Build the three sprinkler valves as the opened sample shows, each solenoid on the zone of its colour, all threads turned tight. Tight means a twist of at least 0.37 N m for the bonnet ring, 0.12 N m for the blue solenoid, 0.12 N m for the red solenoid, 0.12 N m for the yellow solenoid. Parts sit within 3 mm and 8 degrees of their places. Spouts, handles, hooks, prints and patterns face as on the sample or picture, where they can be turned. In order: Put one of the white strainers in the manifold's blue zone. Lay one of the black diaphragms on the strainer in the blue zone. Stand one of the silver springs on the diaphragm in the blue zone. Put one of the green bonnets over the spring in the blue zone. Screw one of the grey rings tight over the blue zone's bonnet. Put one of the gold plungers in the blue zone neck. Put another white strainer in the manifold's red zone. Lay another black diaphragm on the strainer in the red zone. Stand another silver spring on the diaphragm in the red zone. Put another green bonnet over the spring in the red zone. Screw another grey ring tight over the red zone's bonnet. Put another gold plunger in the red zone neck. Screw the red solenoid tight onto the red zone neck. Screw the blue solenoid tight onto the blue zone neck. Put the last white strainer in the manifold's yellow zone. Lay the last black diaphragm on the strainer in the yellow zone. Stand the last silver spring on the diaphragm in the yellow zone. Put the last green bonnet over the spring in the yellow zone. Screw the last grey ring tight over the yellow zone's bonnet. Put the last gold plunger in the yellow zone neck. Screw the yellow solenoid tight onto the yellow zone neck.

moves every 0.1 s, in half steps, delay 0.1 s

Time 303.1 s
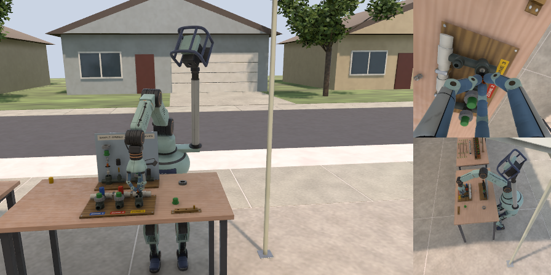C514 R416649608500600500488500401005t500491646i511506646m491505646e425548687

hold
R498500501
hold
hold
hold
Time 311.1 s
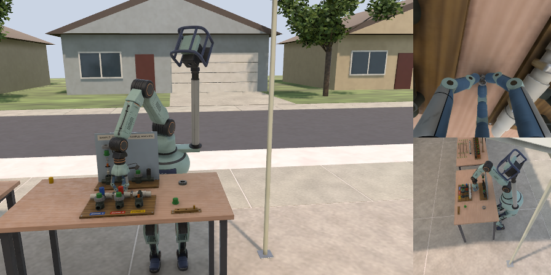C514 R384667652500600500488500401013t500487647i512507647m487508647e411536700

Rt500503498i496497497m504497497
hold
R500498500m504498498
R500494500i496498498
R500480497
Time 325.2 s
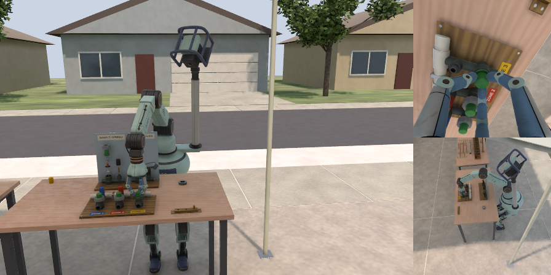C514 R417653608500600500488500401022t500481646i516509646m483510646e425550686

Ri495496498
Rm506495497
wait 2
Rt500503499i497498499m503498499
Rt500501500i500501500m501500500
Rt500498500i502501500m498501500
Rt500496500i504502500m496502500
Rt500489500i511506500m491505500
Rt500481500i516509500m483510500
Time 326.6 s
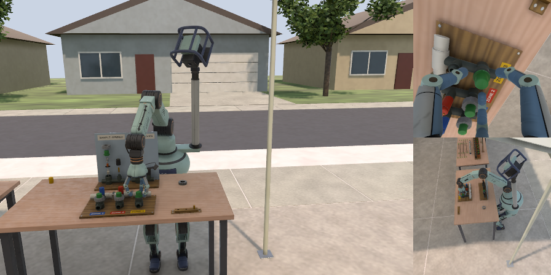C514 R417653608500600500488500401059t500462647i532519647m468519646e425550686

R500496500
R500492500
R501482502500498500500
R502470506500494500500
R511466519500486500500
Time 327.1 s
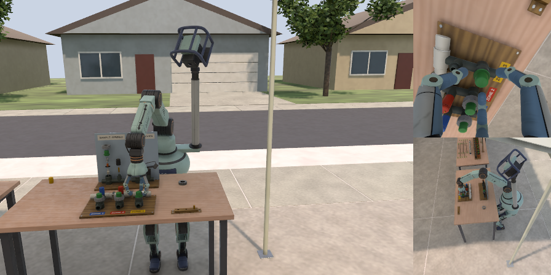C514 R417650608500600500490500401059t500462647i532519647m468519646e426548687

R525472541500478500500
R539484568500468500500
R550496587500460500500
R557506597500450500500
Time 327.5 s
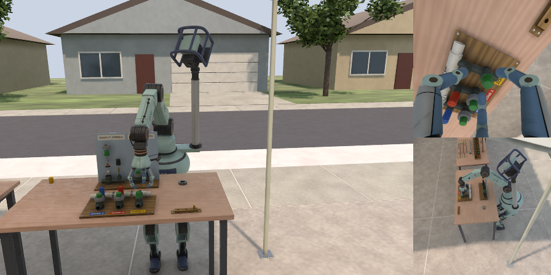C514 R422645617500600500505500400059t500462647i532519647m467519646e428540694

R559514600503440500500
R559520603503430500500
R558520601502422499500
R560518602502416499500
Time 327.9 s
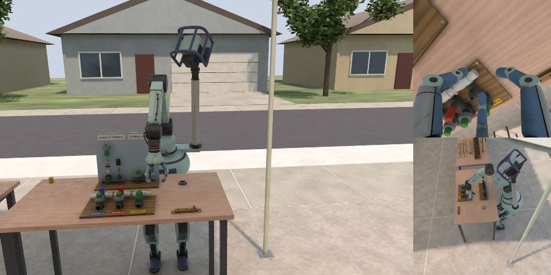C514 R435648639499600499548500413059t500462647i532519647m467519646e433528706

R562518601502414499500
R561520599502418499500
R564520600503424500500
R563520592503436500500
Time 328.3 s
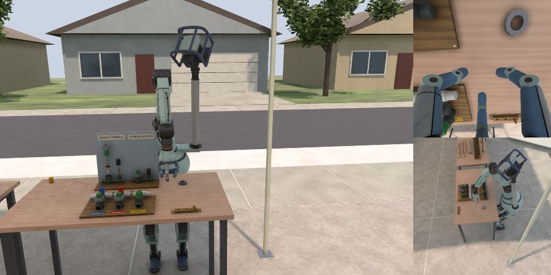C514 R450653664500600499594500465059t500462647i532519647m467519646e438521718

R563522588502446499500
R553528575502456499500
R540534553502464499500
R524532530502476499500
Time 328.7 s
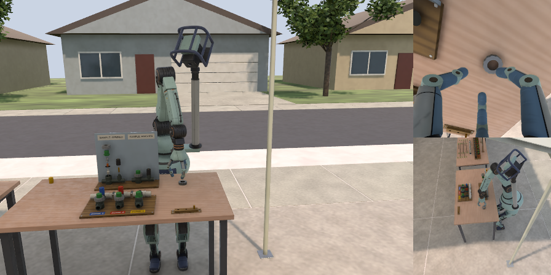C514 R463658682499600500600501504059t500462647i532519647m467519646e443520721

R509522513502486499500
R502512503499492498500
R500504500499496498500
hold
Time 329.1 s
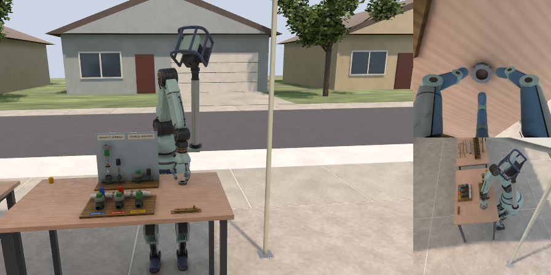C514 R465662684500600500599500514059t500462647i532519647m467519646e444521719

hold
hold
hold
R500502500
R500506500
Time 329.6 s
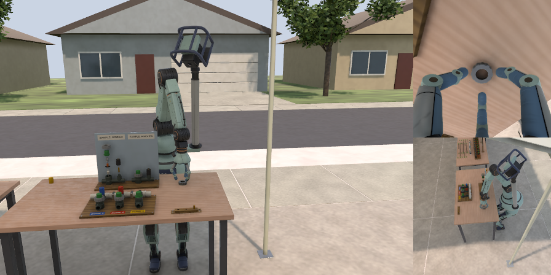C514 R465662684500600500599500515059t500462647i532519647m467519646e444522719

R498514501
R498522501
R498522501
R500520500
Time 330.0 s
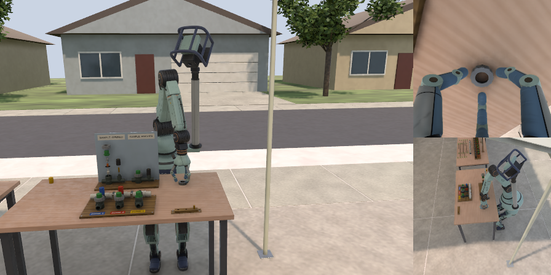C514 R465667685500600500599500515059t500462647i532519647m467519646e446524715

R500514500
R500508500
hold
hold
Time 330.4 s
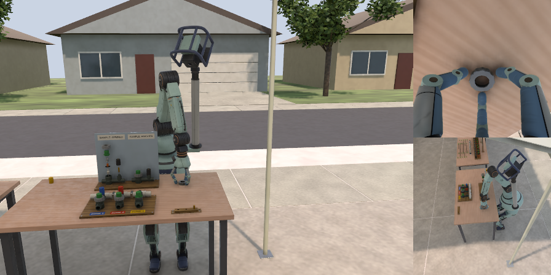C514 R464669685500600500599500515059t500462647i532519647m467519646e447525713

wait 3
Rt500505500i495497500m504498500
hold
Rt500505500m504498500
Rt500505500i495497500m504498500
Rt500505500i495497500m504498500
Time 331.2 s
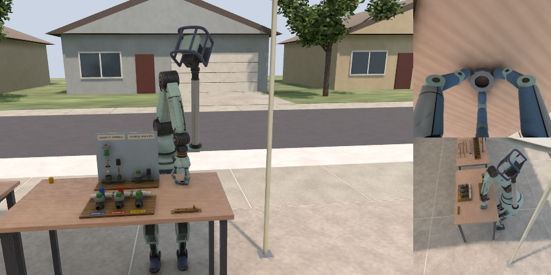C514 R464669685500600500599500515050t500467647i528516647m471517646e447525713

Rt500505500m504498500
Rt500500499i500500499m501499500
Rt500506498i493496497m506496498
Rt500511496i487492494m512493495
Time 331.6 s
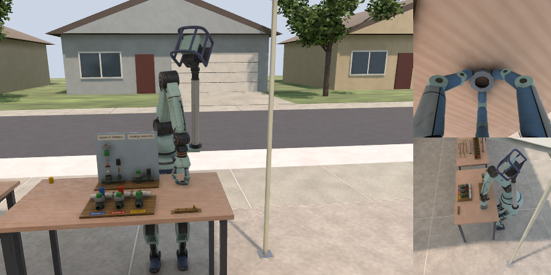C514 R464669685500600500599500515045t500470647i526515647m473516647e447525714

Rt500515495i482489493m517490493
R500498500
R500492500500498500500
R500478500500496500500i484490493
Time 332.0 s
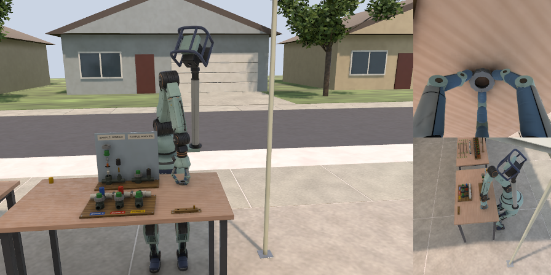C514 R464668685500600500599500515042t500471646i524515646m474515646e446525714

R500458500500492500500
R498434497500488500500
R497410492500486500500
R495398486501482502500
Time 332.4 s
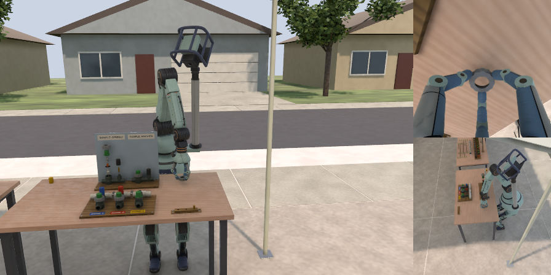C514 R464657684500600500598500522042t500471646i524515646m474515646e441517726

R492398479501480502500
R486408463500476500500
R481430450500472500500
R477458433501470502500
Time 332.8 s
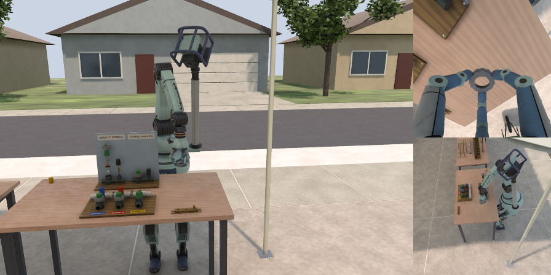C514 R462637679500600499594500535042t500471646i524515646m474515646e435513736

R470488420501466502500
R461506410500462500500
R450512403500460500500
R442514401498460501500
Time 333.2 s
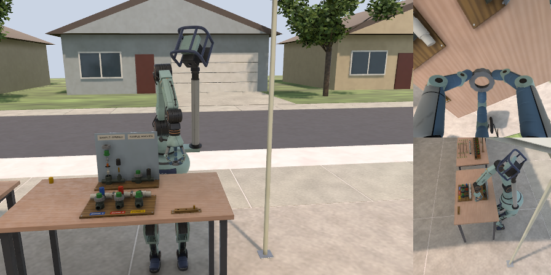C514 R456633663500600500581499558042t500471646i524515646m474515646e436516729

R436514400498460501500
R432514401498464501500
R431514407498468501500
R429514408498472501500
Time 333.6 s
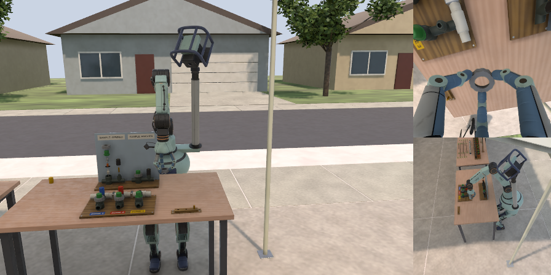C514 R440636638500600501558499581042t500471646i524515646m474515646e434526709

R428514406498474501500
R431516409498478501500
R433522413498482501500i485489493m516492493
R445526426498484501500
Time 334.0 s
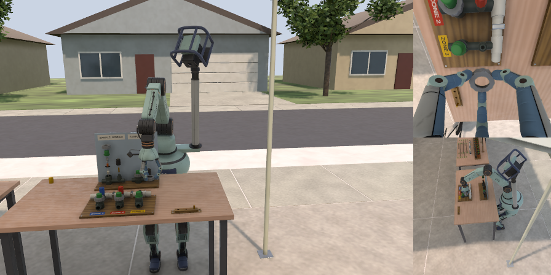C514 R426639621500600501544499590042t500471646i524515646m474515646e430535698

R461530445497488500500
R477526467497492500500
R488518487498494501500
R498510497
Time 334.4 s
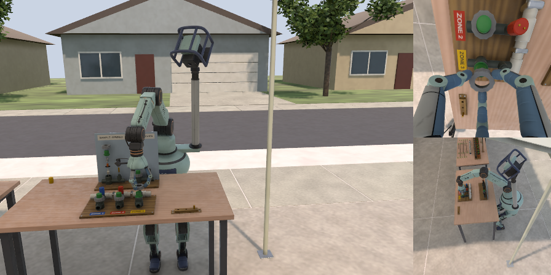C514 R416645608500600500534499594042t500471646i525514646m475515646e425547688

hold
hold
R500500500
hold
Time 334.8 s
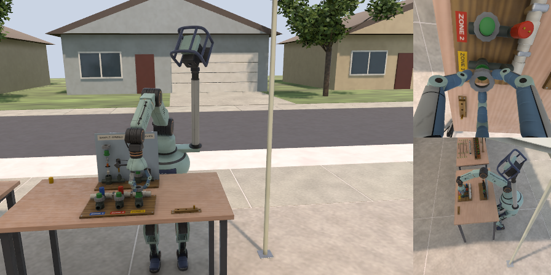C514 R416646608500600500534500594042t500471646i525514646m475515646e426547688

hold
R500502500
R500506500i483490493m515491494
R498514501
R498520501
R500522500
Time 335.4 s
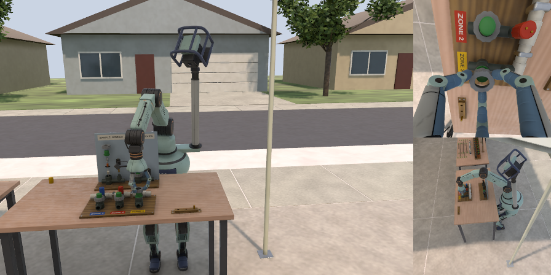C514 R416648608500600500534500594042t500471646i525514646m475515646e425548687

R500522500
R500522500
R500520500
R500514500
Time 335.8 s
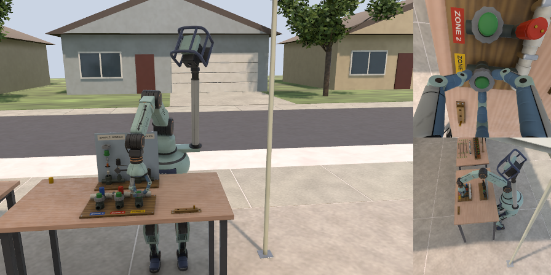C514 R416654608500600500534500594042t500471646i525514646m475515646e425550685

R500508500
hold
hold
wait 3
R500502500500512500500
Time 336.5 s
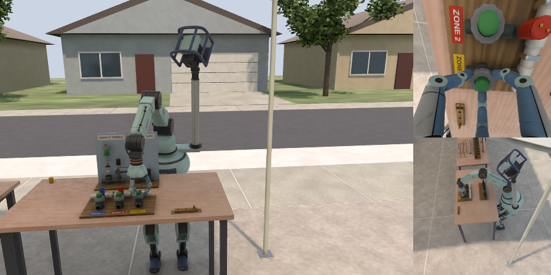C514 R416654608500600500534500594042t500471646i525514646m475515646e425551685

R500502500500526500500
R500502500500544500500i483491493m514490494
R500502500500562500500
R500502500500582500500
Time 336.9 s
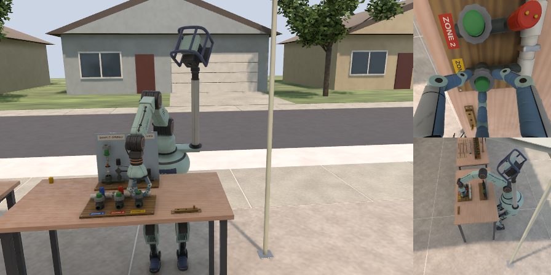C514 R416654608500600500556500583042t500471646i525514646m475515646e425551685

R500502500500598500500
R500502500500600500500
R500502500500602500500
R500502500500606500500
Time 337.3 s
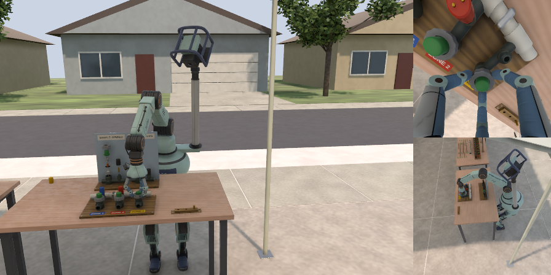C514 R416654608500600500599500516042t500471646i525514646m475515646e425551685

R500502500500604500500
R500502500500602500500
R500502500500604500500
R500502500500602500500
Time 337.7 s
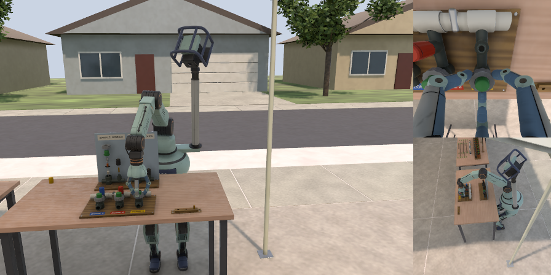C514 R416655608500600500581500441042t500471646i525514646m475515646e425551685

R500502500500604500500
R500502500500604500500
R500502500500602500500
R500502500500604500500
